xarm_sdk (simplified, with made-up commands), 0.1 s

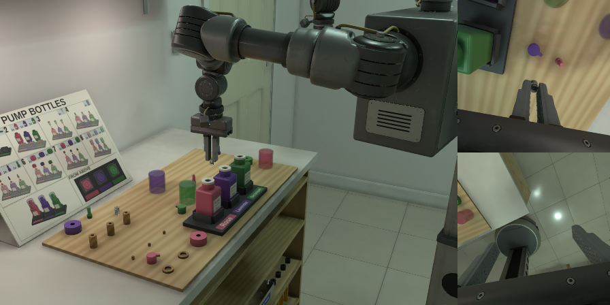R 489 -312 297, 0 0 -100, 0 -100 0, 110. L 563 158 92, 1 0 -100, 96 26 1, 11. Base. Camera -285 1118 595, 59 -72 -36, -77 -63 0
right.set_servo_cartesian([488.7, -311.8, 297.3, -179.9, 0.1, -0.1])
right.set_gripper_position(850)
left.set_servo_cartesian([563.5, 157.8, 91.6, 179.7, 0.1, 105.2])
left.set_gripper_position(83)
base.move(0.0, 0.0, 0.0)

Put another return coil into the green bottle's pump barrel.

right.set_servo_cartesian([488.5, -311.4, 298.3, -180.0, 0.0, -0.1])
left.set_servo_cartesian([517.2, 160.9, 132.4, 180.1, 0.0, 105.3])
left.set_gripper_position(0)
